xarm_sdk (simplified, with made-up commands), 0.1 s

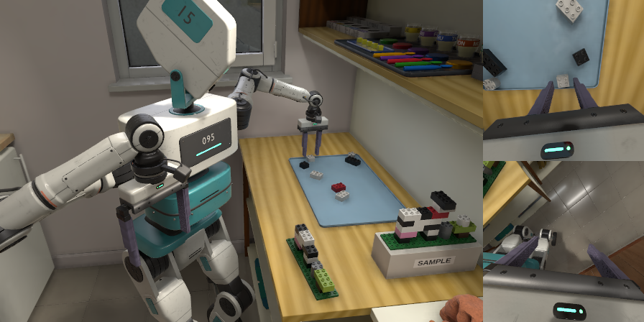R 278 -290 262, 0 0 -100, 0 -100 0, 128. L 91 710 44, 0 0 -100, -62 -79 0, 50. Base. Camera 822 -655 775, -58 68 -45, 77 64 -2
right.set_servo_cartesian([277.9, -290.4, 262.3, -180.0, 0.0, 0.0])
right.set_gripper_position(850)
left.set_servo_cartesian([90.9, 710.1, 44.0, 179.9, 0.3, -38.0])
left.set_gripper_position(333)
base.move(0.0, 0.0, 0.0)

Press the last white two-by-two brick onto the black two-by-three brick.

right.set_servo_cartesian([278.0, -290.1, 262.4, -180.0, 0.0, 0.0])
left.set_servo_cartesian([93.2, 710.0, 28.9, 179.9, 0.2, -38.0])
